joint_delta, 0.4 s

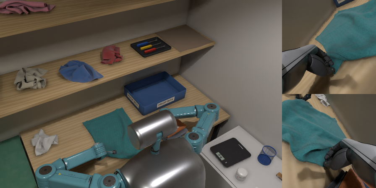R joints 93 68 -92 132 59 -53 37, 458 -203 16, 0 0 -100, 82 57 0, 5, tips 15 37 125, 21 57 126, 4 58 125. L joints 98 52 -98 139 42 -78 83, 444 149 17, 0 0 -100, -98 19 0, 6, tips 15 -36 124, 21 -57 126, 4 -57 125. Torso joints 209. Base. Camera -444 472 1311, 63 -43 -65, -53 -84 4

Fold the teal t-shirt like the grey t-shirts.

R485503506536435458606501t501499500i500500500m500499500 L506582492504524603370501t501500500i500500500m500500500
